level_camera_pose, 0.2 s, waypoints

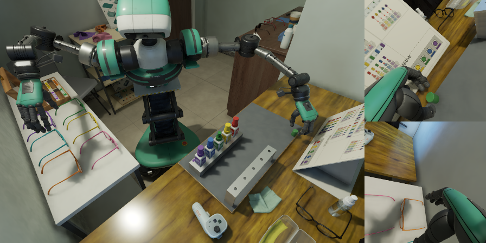R -495 429 481, 0 100 0, 21 0 -98, 96, tips 15 -12 123, 21 106 124, 4 106 125, -13 107 122, -28 104 102. L 495 650 581, 0 100 1, -34 -1 94, 39, tips 15 -20 124, 24 -73 125, 7 -73 125, -10 -41 66, -21 -39 59. Base. Camera 706, -4 70 71, 100 5 0
R376607370500600500521500402096t500500500i500500500m500500500r500500500l500500500 L624662395500600501466499594039t500500500i500500500m500500500r500500500l500500500 B500500500

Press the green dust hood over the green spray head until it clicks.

L624666395500600501466499594030t500496500i500505500m500505500r500500499
